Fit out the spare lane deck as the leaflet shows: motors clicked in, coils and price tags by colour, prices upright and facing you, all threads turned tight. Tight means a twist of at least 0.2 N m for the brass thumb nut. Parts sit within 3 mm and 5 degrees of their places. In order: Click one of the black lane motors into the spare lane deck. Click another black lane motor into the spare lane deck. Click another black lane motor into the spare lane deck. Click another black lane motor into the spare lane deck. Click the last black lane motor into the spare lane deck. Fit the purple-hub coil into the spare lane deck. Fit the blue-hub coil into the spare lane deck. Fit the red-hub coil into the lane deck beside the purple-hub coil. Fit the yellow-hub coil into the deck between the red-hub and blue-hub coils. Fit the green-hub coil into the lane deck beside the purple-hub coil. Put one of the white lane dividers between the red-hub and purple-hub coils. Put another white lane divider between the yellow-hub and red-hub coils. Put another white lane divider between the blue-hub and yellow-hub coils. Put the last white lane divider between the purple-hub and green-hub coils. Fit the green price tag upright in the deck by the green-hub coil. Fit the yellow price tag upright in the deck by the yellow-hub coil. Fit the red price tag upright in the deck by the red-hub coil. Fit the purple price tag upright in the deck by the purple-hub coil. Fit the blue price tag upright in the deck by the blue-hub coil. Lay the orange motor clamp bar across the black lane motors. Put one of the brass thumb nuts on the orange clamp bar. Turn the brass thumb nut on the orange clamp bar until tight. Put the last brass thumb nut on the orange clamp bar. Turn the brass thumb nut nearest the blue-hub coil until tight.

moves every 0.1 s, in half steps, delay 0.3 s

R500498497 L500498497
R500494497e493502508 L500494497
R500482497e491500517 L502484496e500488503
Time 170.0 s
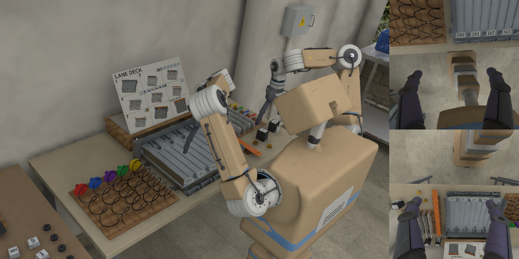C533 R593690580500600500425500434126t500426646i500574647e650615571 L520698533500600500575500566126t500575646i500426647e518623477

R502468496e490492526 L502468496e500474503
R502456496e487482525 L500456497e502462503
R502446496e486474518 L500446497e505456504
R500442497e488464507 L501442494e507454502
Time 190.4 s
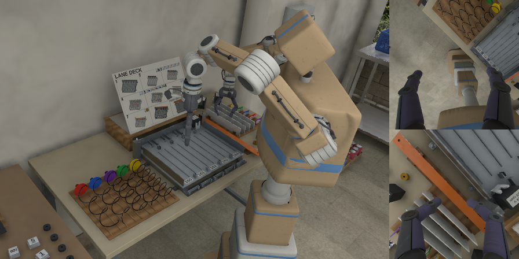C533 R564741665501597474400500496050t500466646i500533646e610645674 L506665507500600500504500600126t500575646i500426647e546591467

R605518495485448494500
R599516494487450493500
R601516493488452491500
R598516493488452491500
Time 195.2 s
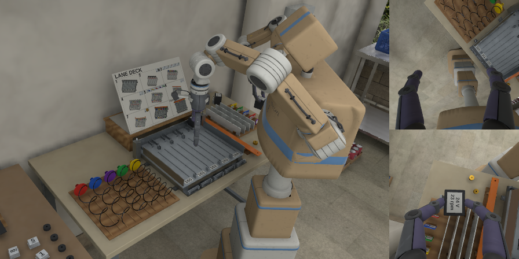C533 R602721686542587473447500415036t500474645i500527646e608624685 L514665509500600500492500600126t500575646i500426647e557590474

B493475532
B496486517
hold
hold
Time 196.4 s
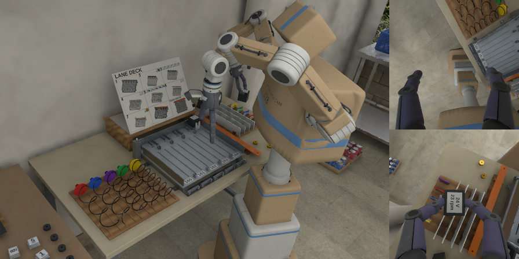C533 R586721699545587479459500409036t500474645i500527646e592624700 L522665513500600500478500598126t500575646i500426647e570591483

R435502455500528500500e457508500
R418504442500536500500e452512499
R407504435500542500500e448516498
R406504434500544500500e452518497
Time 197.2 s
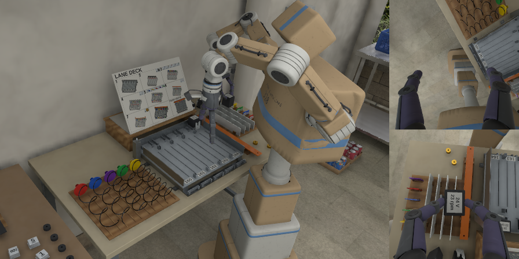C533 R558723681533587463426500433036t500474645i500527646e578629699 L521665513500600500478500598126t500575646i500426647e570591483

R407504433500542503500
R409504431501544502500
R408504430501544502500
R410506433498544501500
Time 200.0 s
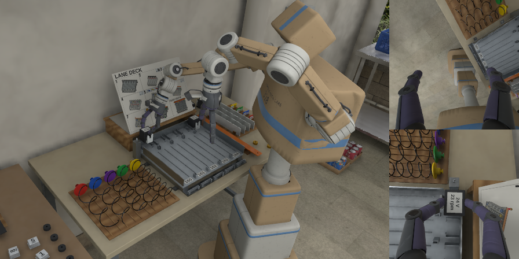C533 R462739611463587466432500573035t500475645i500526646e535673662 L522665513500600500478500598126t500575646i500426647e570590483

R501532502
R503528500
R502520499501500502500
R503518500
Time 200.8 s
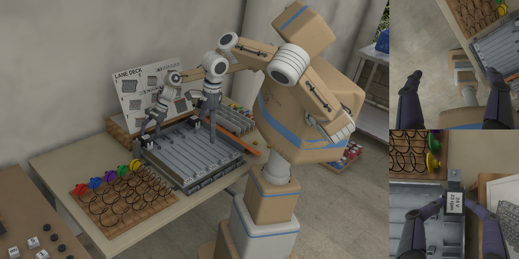C533 R461749611463586466432500573035t500475645i500526646e536677659 L522665513500600500478500598126t500575646i500426647e570590483

R511530507503500498500t500536481i500450470
R508520507
R505506504
R503492500
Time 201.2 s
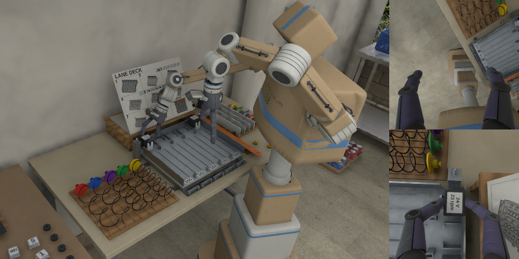C533 R462750611461585465432499573035t500475645i500526645e536678659 L522665512500600500478500598126t500575646i500426647e570590484

R503490500
R503490500
hold
hold
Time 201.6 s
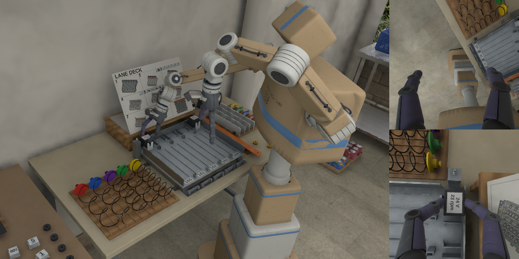C533 R461750611463587466432500573035t500475645i500526645e536678659 L521665513501600500478500598126t500575646i500426647e570590484

R503494500t500529488i500460481
R503492500t500510497i500485496
R503476500t500499500i500501500
R503454500t500497500i500503500
R506432505500500500500t500496500i500504500
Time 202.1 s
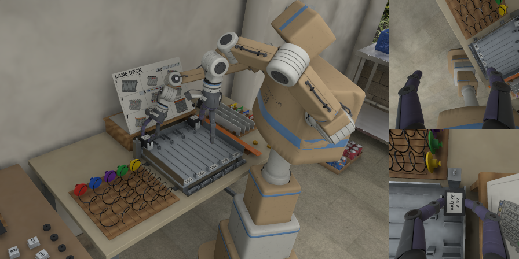C533 R461750611463587467432499573035t500475645i500526646e536678659 L522665513500600500478500598126t500575646i500426647e570590483

R519432515503498498500t500495500
R535448536504492495500t500496500i500504500
R554466560507488492500t500497500i500503500
R571474579510486490500t500498501
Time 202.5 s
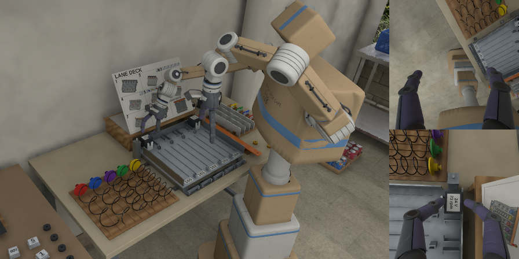C533 R462741613463587467432499574042t500471645i500529646e536674663 L522665513500600500478500598126t500575646i500426647e570590483

R581476589511484489500
R581480589511484489500e539462563
R581480589511484489500e539448563
R581480589511484489500e542446558
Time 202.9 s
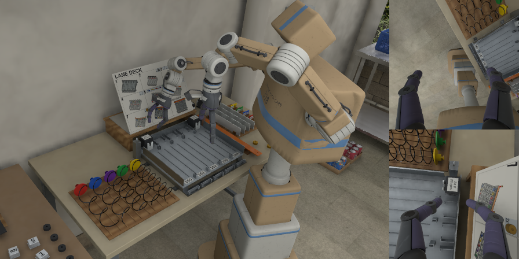C533 R473734626470590469427499568049t500467646i500532646e542669675 L522665513500600500478500598126t500575646i500426647e570590483

R584480592511484489500
R584480592511484489500
R584480592513484490500
R582480590513484490500
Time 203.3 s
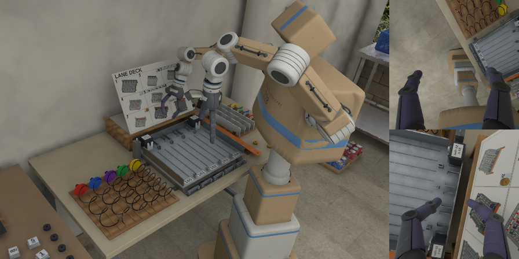C533 R489730644479594474420499559050t500467646i500533646e552658688 L522665513500600500478500598126t500575646i500426647e570590483

R582480590514484492500
R580480587514484492500
R581480592514484492500
R575482594514484492500
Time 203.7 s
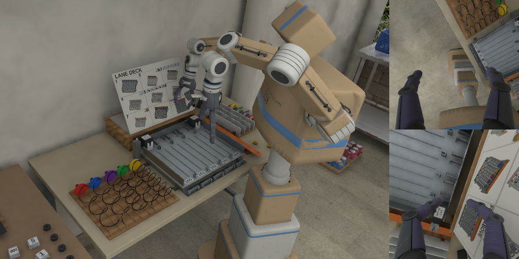C533 R506727663488597480413499550050t500467646i500533646e565646697 L522665513500600500478500598126t500575646i500426647e570590483

R571488595512484493500
R565504601514484495500
R559522599514486495500
R554534600516486495500
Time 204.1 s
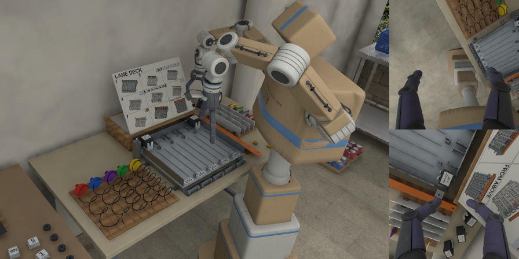C533 R522724683495599489408499540050t500467646i500533646e576632700 L522665513500600500478500598126t500575646i500426647e570590483

R553538601516484495500
R553538601518482497500
R550538598518484497500
R550540598518484497500
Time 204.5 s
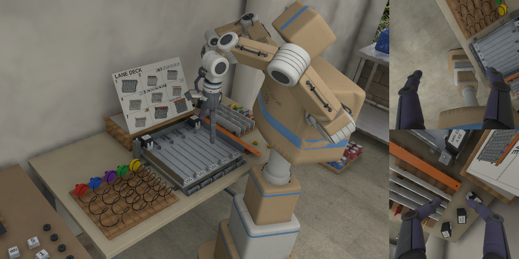C533 R534729704499600498404500529050t500467646i500533646e580628699 L522665513500600500478500598126t500575646i500426647e570590483

R552540596518484497500
R553540598519484498500
R552540596517484499500
R551540595517482499500
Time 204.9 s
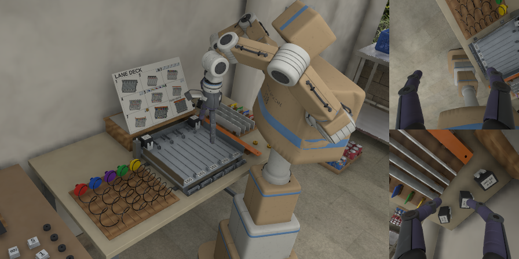C533 R544738725502600509402500518050t500467646i500533646e579630700 L522665513500600500478500598126t500575646i500426647e570590483

R546538589516484501500
R536534566513488500500
R525530542508492501500
R512518519
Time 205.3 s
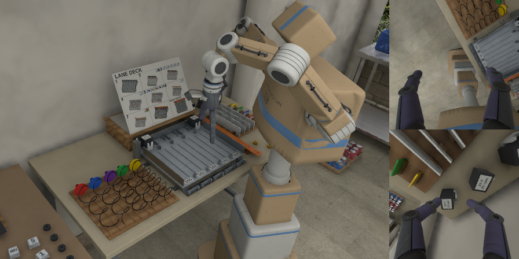C533 R554747746501598521400500505050t500467646i500533646e576637700 L522665513500600500478500598126t500575646i500426647e570590483

R505504504
hold
hold
R503516498
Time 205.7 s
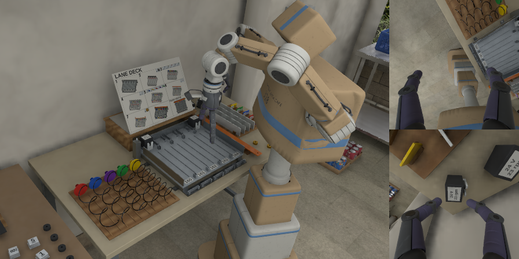C533 R558752754500597525400500500050t500467646i500533646e575643700 L522665513500600500478500598126t500575646i500426647e570591483

R505532496
R505534496
R503522498
R503510498
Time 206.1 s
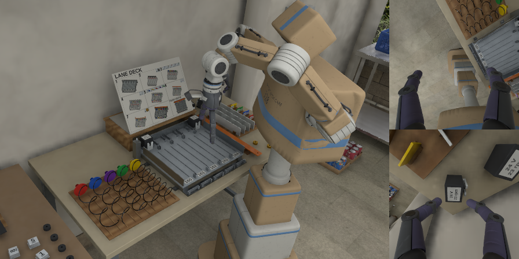C533 R558755754500597525400500501050t500467646i500533646e574646700 L522665513500600500478500598126t500575646i500426647e570591483

hold
hold
Rt500505500i500496501
R502498499
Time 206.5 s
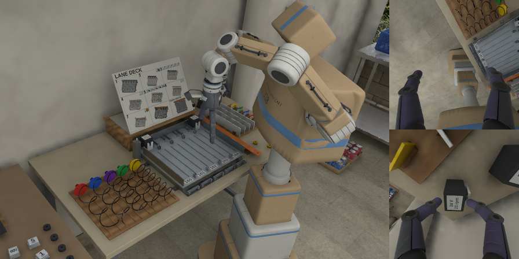C533 R559759754500597525400500501050t500467646i500533646e574649699 L522665513500600500478500598126t500575646i500426647e570590483

Rt500505500i500495500
Rt500505500i500495500
Rt500505500i500494500
R503492498t500501500i500498500
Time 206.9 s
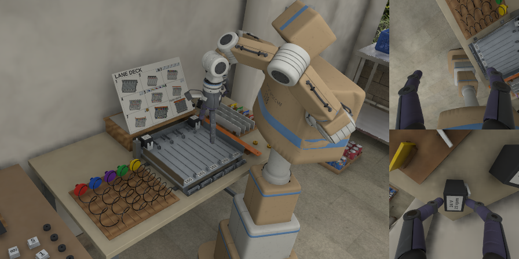C533 R558760754500597526400500501042t500471646i500529647e574650699 L522665513500600500478500598126t500575646i500426647e570590483

R503474498t500508497i500487496
R503452498t500516495i500476492
R504424495t500521492i500470488
R506404488
R510410464t500521493i500470489
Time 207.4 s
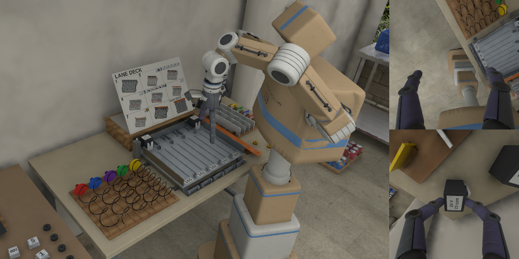C533 R558756754500597526400500501037t500474646i500527647e575645700 L522665513500600500478500598126t500575646i500426647e570591483

R520422437t500520493i500470488
R526432406
R532430387
R534432380
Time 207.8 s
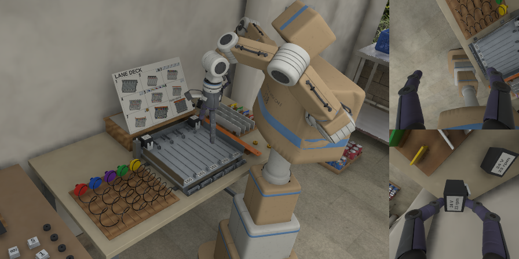C533 R560740750500597526400500501036t500474646i500527646e581626699 L522665513500600500478500598126t500575646i500426647e570590483

R534438387
R527450408
R520464431
R512480463
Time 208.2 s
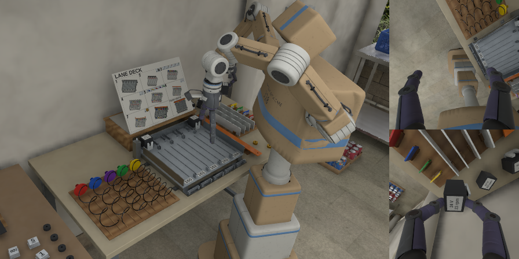C533 R565727728500596527400500501036t500474646i500527646e589608693 L522665512500600500478500598126t500575646i500426647e570591483

hold
hold
hold
B500500501
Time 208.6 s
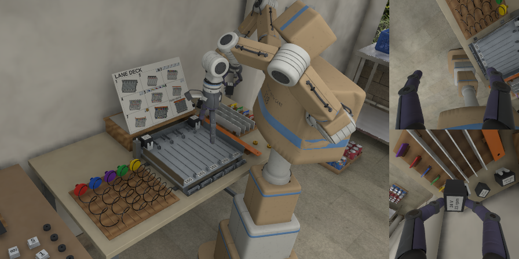C533 R568721716500597526400500501036t500474646i500527646e592602690 L522665513500600500478500598126t500575646i500426647e570591483

B500500510
B500500527
B500500545
B500500558
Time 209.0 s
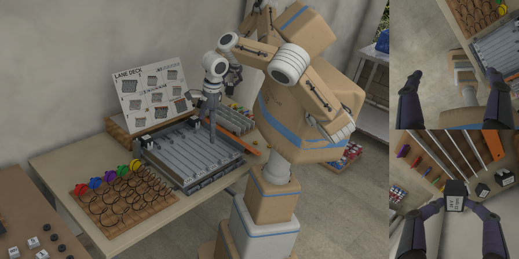C533 R568721716500597526400500500036t500474646i500527646e590602690 L522665513500600500478500598126t500575646i500426647e571591483

B500500563
B501500562
B501500551
B500500536
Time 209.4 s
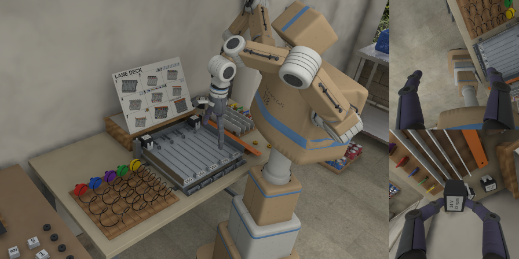C533 R544721707496597525401500485036t500474646i500527646e571602686 L531665499500600500463500593126t500575646i500426647e583591478

B500500517
hold
hold
hold
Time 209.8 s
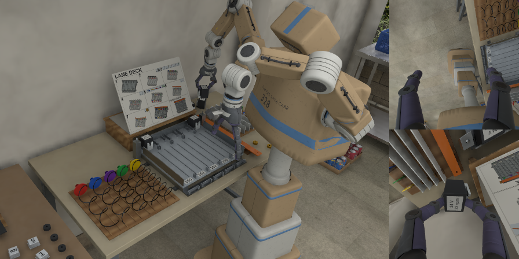C533 R529721699493597525403500474036t500474646i500527646e558602680 L537665490500600500453500588126t500575646i500426647e592590475

hold
R507492492500482500500
R510490487500458500500
R513486480500434500500
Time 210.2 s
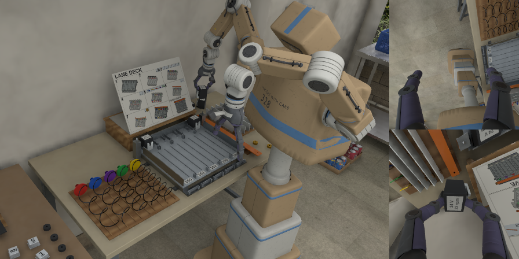C533 R529721699493597525403500474036t500474646i500527646e558602680 L538665491500600500453500588126t500575646i500426647e592591475

R513484475500416500500
R510482464500412500500
R500484454498414501500
R479486443498420501500
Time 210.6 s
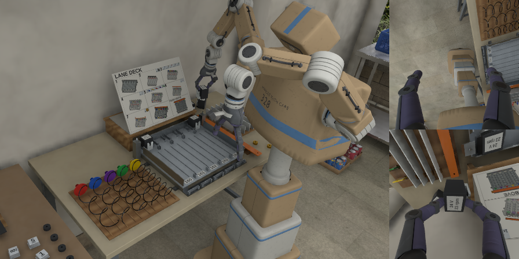C533 R530720696486597521417500444036t500474646i500527646e563599680 L538665490500600500453500588126t500575646i500426647e592591475

R458488436500422500500
R441490434501424502500
R437496435501428502500
R442502431500430500500
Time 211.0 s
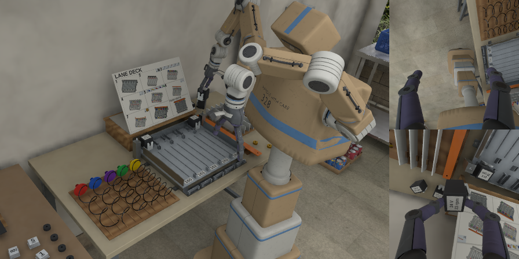C533 R526717684475597507469500405036t500474646i500527646e566597679 L538665490500600500453500588126t500575646i500426647e592591475

R450512425500430500500
R459528423498432501500
R467546424498434501500
R477558427498438501500
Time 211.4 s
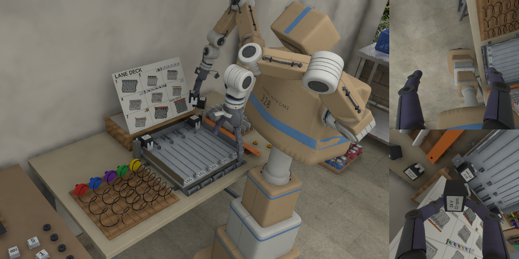C533 R514718672475597497513500401036t500474646i500527646e558601679 L538665490500600500453500588126t500575646i500426647e592591475

R481564433501444502500
R489560450501460502500
R495548471500478500500
R500526487498490501500
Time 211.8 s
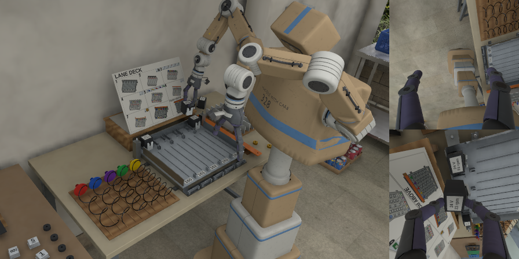C533 R507728657479597485556499417036t500474646i500527646e546614683 L538665490500600500453500588126t500575646i500426647e592590475

hold
hold
hold
R501500502502500499500t500524491i500464484
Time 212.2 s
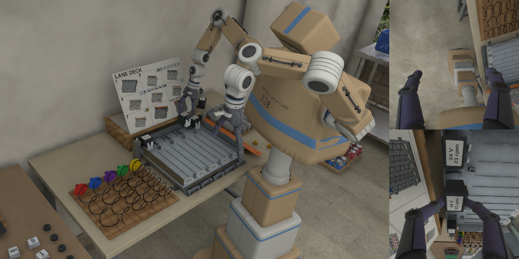C533 R506737651481596482568499427036t500474646i500527646e542622684 L538665490500600500453500588126t500575646i500426647e592590475

R500504503t500535483i500451471
R500510503t500537481i500449468
R501514502499502498500i500448467
R501524502
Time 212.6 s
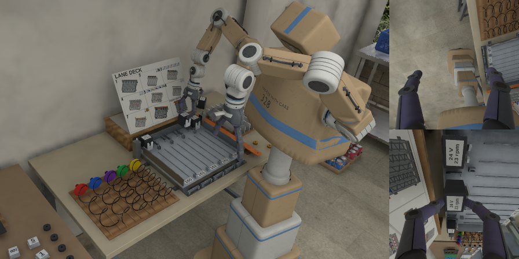C533 R505738651482597482568499427036t500475646i500527646e542623684 L538665490500600500453500588126t500575646i500426647e592590475

R501532502500500500500
R503534500
R503528500
R504520499
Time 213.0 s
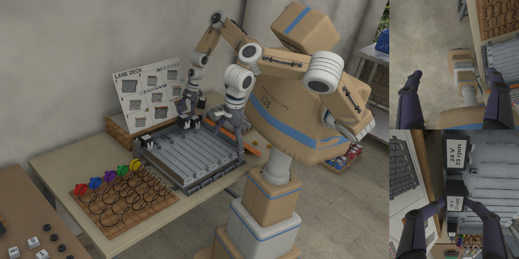C533 R505742652482597482568498427035t500475645i500527646e540627684 L538665490500600500453500588126t500575646i500426647e592590475

R504514499
R504512499
R506512501
R508518504
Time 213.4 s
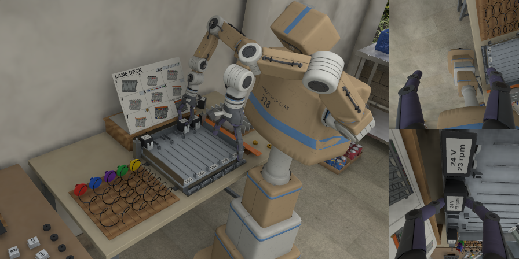C533 R505749652482597482568499427035t500475645i500527646e539632684 L538665490500600500453500588126t500575646i500426647e592590475

R508526504
Ri500448469
R508514504
R506500501
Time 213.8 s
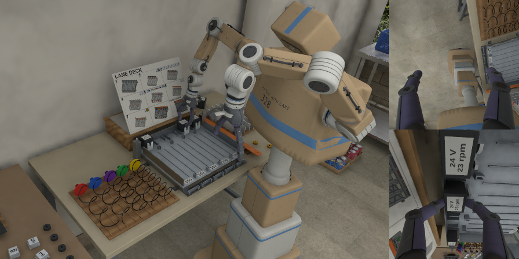C533 R505750652481596481568499427035t500476645i500527646e539634684 L538665490500600500453500588126t500575646i500426647e592590475

R504490499
R504488499
hold
hold
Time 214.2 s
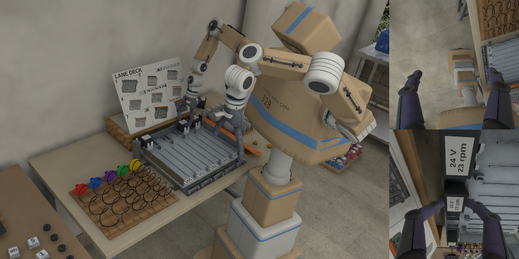C533 R505750652482597482568499427035t500476645i500527646e539633684 L537665490500600500453500588126t500575646i500426647e592591475

hold
R504492499t500528488i500458480
Rt500510497i500484496
R504474499t500499500i500501500
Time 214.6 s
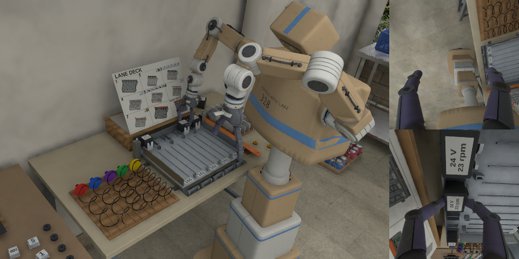C533 R505750652482597482568499427035t500475645i500527646e539633684 L538665490500600500453500588126t500575646i500426647e592590475

R506452501t500497500i500503500
R506430505500504500500t500496500i500505500
R510426513500512500500t500493500
R520434535500528500500
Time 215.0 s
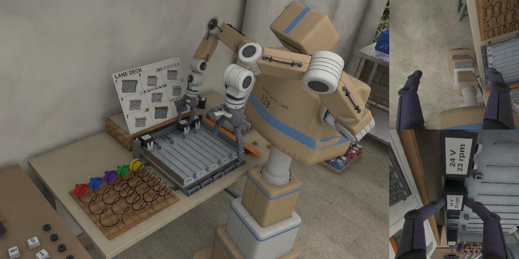C533 R505746652482597482568499427037t500474645i500527646e540629684 L538665491500600500453500588126t500575646i500426647e592590475

R531450557500544500500t500497501
R539458573500558500500t500498501
R543464578500562500500
R548474579500566500500
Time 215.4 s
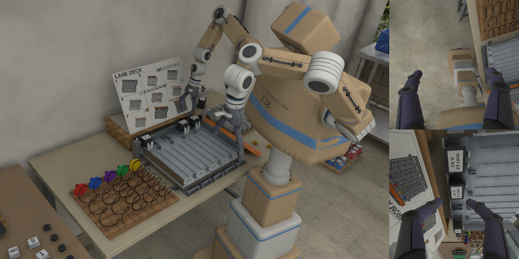C533 R508733659479597486553499415048t500468645i500532647e546615683 L538665490500600500453500588126t500575646i500426647e592590475

R553488575500568500500
R557504570500570500500
R559516566501568502500
R554524570501568502500
